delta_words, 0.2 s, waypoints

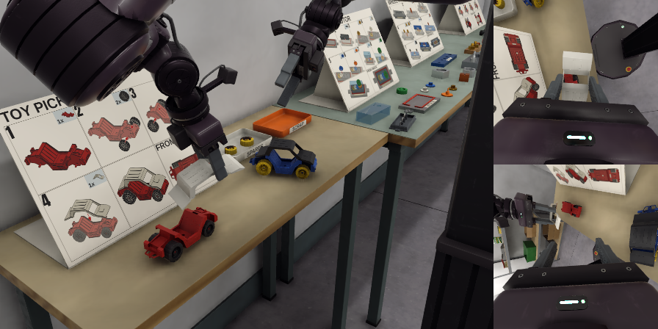R 71 307 963, -48 64 -61, 10 72 68, 76. L -69 379 762, 22 93 30, 56 14 -82, 49. Base. Camera 536, -1 45 90, 100 2 0

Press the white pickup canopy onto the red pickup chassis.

R near 1 tipaway 0 L left 10 down 20 near 20 tipnear 18 ccw 19 tipleft 8 close 16 B500500500
